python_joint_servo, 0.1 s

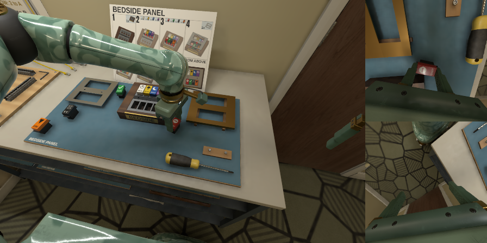R joints 129 75 -113 128 -115 109 -141, 378 -329 164, 0 1 -100, 40 92 1, 110. L joints 107 28 -113 102 117 -83 169, 471 111 47, -1 -1 -100, -96 29 1, 44. Torso joints 294. Base. Head 12 52. Camera 157 15 473, 60 13 -79, 21 -98 0
right.servo_j([2.255, 1.315, -1.976, 2.230, -2.014, 1.906, -2.460])
right.gripper.move(0.110)
left.servo_j([1.868, 0.483, -1.968, 1.787, 2.049, -1.442, 2.953])
left.gripper.move(0.044)
torso.move(0.294)
base.move(0.000, 0.000, 0.000)
head.move(0.208, 0.908)

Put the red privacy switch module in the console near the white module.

right.servo_j([2.255, 1.316, -1.976, 2.230, -2.014, 1.907, -2.460])
left.servo_j([1.896, 0.487, -1.962, 1.798, 2.082, -1.459, 2.958])
left.gripper.move(0.036)
